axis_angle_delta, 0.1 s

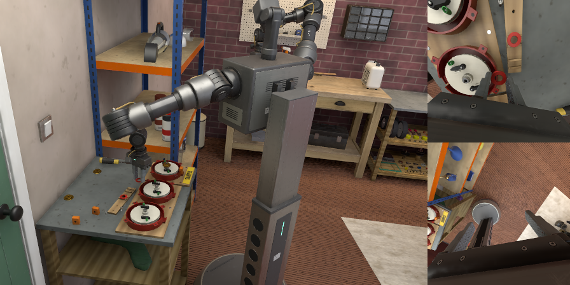R 411 -343 452, 0 0 -100, 0 -100 0, 110. L 313 458 85, 0 0 -100, 95 31 0, 32. Base. Camera -910 1109 949, 67 -60 -44, -63 -77 7

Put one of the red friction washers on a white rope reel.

right position: 0.0 0.0 0.0
left position: -3.6 -3.3 1.7; rotation: -0.03 0.10 -0.99 2.5; gripper: 3.0
base: 0.0 0.0 0.0
